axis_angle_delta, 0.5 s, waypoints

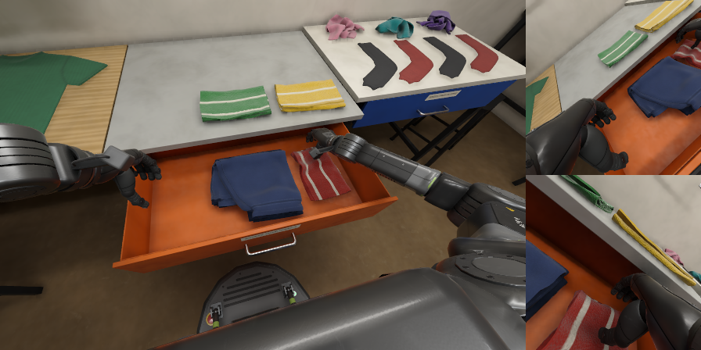R 552 -350 58, 23 2 -97, 97 0 23, 62, tips 15 8 124, 21 86 125, 4 85 126, -12 86 122, -28 91 109. L 377 167 264, -17 -9 -98, -97 19 15, 61, tips 15 -9 124, 21 -85 125, 4 -85 125, -12 -85 121, -28 -87 109. Base. Head -14 52. Camera 124 -19 652, 50 -15 -85, -24 -97 3

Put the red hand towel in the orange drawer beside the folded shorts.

right position: -4.8 -0.1 5.5; rotation: -0.01 -1.00 0.00 5.0; gripper: 6.2; thumb: 0.0 0.0 0.0; index: 0.0 0.0 0.0; middle: 0.0 0.0 0.0; ring: 0.0 0.1 0.0; little: 0.0 0.0 0.0
left position: 0.0 0.0 0.0; rotation: -0.99 0.09 0.09 0.1; gripper: 6.0; thumb: 0.0 0.0 0.0; middle: 0.0 0.0 0.0; little: 0.0 0.0 0.0
base: 0.0 0.0 0.0
